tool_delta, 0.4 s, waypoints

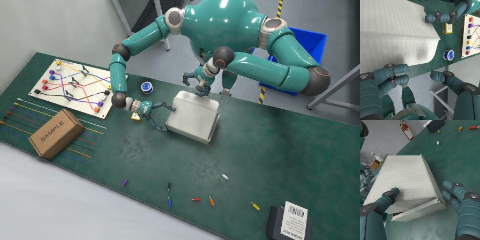R -140 715 314, 86 45 -23, -47 51 -72, 89, tips 0 -52 145, 12 55 147, -12 54 147. L -21 655 437, -50 86 8, -77 -48 42, 39, tips 0 27 129, 12 -28 132, -12 -28 132. Base. Camera 824, -11 91 39, 99 12 0

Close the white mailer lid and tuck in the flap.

R497502518528501504528t500480500i500508500m500508500 L501547545503503501503t500503500i500499498m500499498 B500500500
